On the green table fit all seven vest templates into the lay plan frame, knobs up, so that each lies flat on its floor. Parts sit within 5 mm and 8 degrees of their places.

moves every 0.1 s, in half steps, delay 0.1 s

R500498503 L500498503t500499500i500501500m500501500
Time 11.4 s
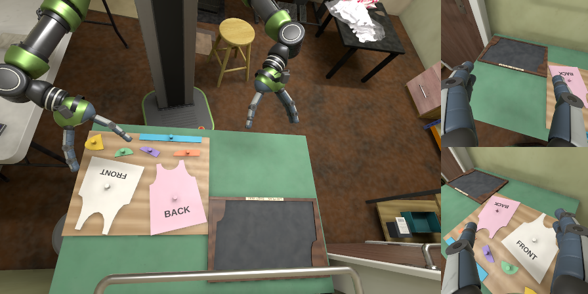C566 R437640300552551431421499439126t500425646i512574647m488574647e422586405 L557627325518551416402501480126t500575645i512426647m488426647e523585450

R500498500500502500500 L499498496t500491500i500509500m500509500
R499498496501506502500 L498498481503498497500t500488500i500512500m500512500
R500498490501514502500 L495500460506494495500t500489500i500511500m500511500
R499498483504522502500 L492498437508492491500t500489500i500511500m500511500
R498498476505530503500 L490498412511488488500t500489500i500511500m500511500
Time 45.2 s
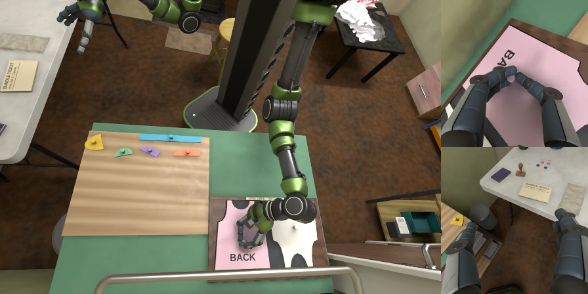C566 R394639402435562456444500583126t500425646i512574647m488574647e486655466 L544683241463567436445539573000t500509644i512495645m488487646e574646349

L491500505
L493498504497500500500
L494498502
hold
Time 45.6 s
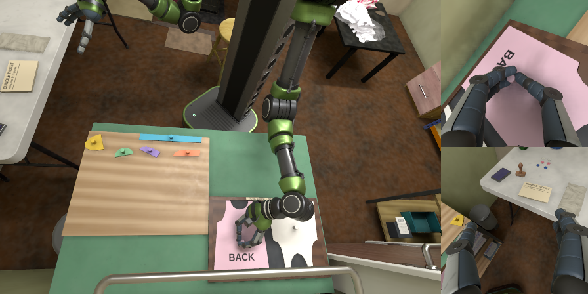C566 R394639402435562456444500583126t500425646i512574647m488574647e486655466 L544683241463567435445540573000t500508644i512495645m488487646e574646350

hold
L497498503
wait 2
Lt500494497i500503499m500509496
L497496503t500501500i500501500m500501500
L497494503t500502500i500499500m500499500
L497492503t500503500i500497500m500498500
L497490503t500503500i500496500m500497500
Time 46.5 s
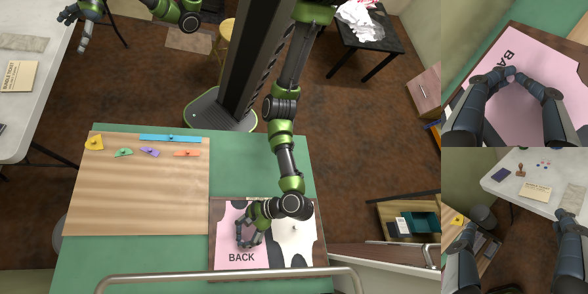C566 R394639402435562456444500583126t500425646i512574647m488574647e486655466 L543683241463567435445541573004t500510644i512493646m488484646e574646350

L497486503t500509500i500488500m500492500
L498472501t500515501i500478500m500484500
L498458504t500514501i500478500m500482500
L490440510i500488501m500492500
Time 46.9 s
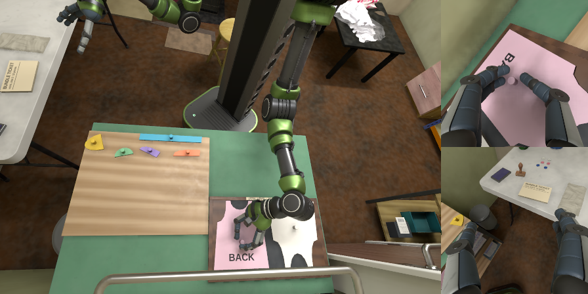C566 R394639402435562456444500583126t500425646i512574647m488574647e486655466 L543680241463567435445541573032t500523645i512476646m488471646e574646350

L478428523500502500500i500497500m500501500
L452432545500506500500t500502500i500502500m500506500
L428446570500508500500i500502500
L411464587500512500500
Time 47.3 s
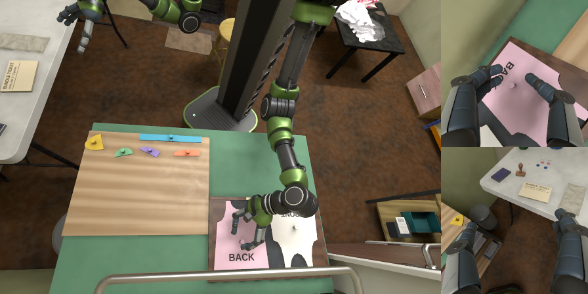C566 R394639402435562456444500583126t500425646i512574647m488574647e486655466 L537670246462567436446541574037t500527645i512473646m488472646e572647353

L402478599501512502500
L402488604501514502500
L403494609501514502500
L406498609501516502500
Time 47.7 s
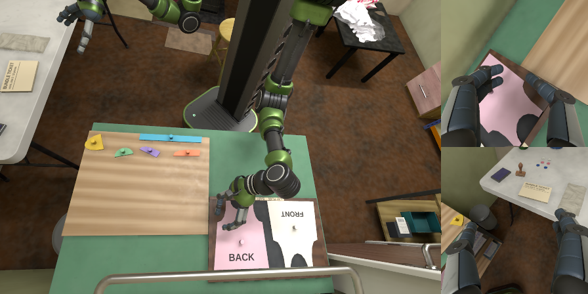C566 R394639402435562456444500583126t500425646i512574647m488574647e486655466 L522667262458567439451540578037t500527645i512474646m488473646e569651363

L408498612501518502500
L412498614501520502500
L415498617501520502500
L419498619501522502500
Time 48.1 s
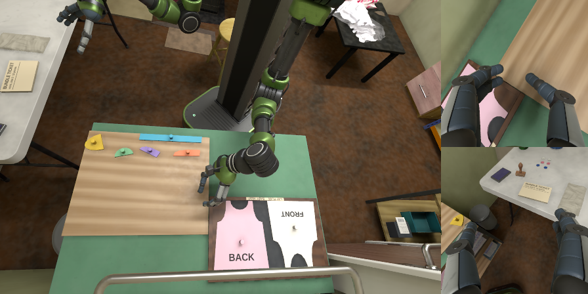C566 R394639402435562456444500583126t500425646i512574647m488574647e486655466 L507667279452567444459540582037t500527645i512474646m488474646e568654373

L420498620500524503500
L424498622501526502500
L428500624501528502500
L431498624501530502500
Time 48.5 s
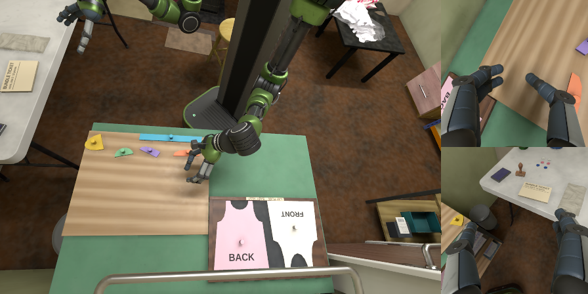C566 R394639402435562456444500583126t500425646i512574647m488574647e486655466 L494667301444567452471539587037t500527645i512474646m488474646e569655382

L434500627501532502500
L438502626501534502500
L444504624501534502500
L450510616501534502500
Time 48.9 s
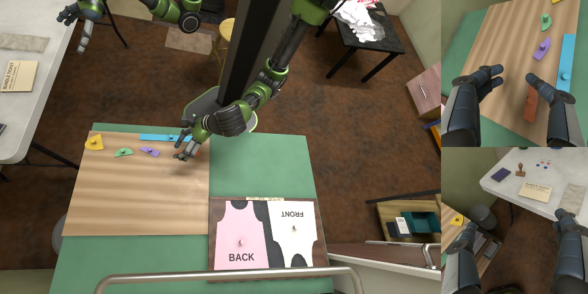C566 R394639402435562456444500583126t500425646i512574647m488574647e486655466 L485668318437567461485539591037t500527645i512474646m488474646e571655388

L457514602501532502500
L468526584501528502500
L477532563501522502500
L486536540500516500500
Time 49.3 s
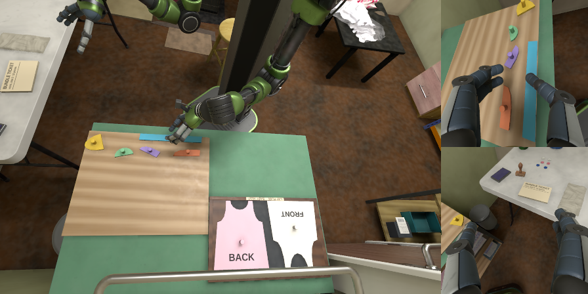C566 R394639402435562456444500583126t500425646i512574647m488574647e486655466 L478671332431567471499539592037t500527645i512474646m488474646e574656391

L493534524
L498522510500504500500
hold
hold
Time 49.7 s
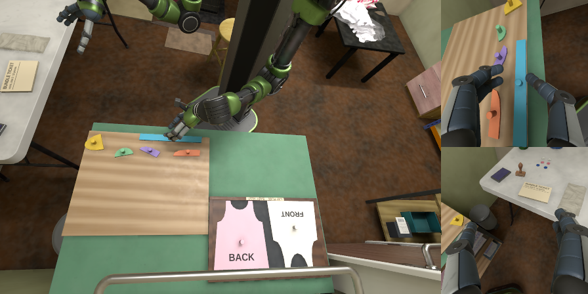C566 R394639402435562456444500583126t500425646i512574647m488574647e486655466 L477675335430567474502538592037t500527645i512474646m488474646e575656392

hold
L503500500
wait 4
L502500499
hold
hold
hold
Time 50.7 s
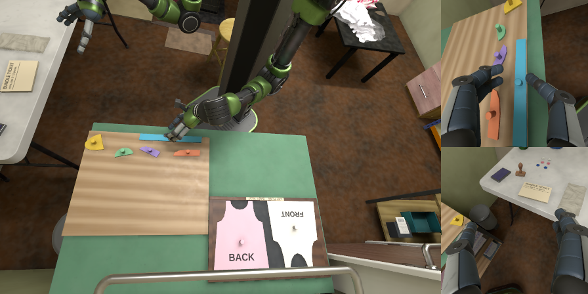C566 R394639402435562456444500583126t500425646i512574647m488574647e486655466 L478676335430567474502538592037t500527645i512474646m488474646e575656392

hold
L503512500t500496500i500504500m500504500
L504524499
L506536501t500496500m500504500
L506538501t500496500i500504500m500504500
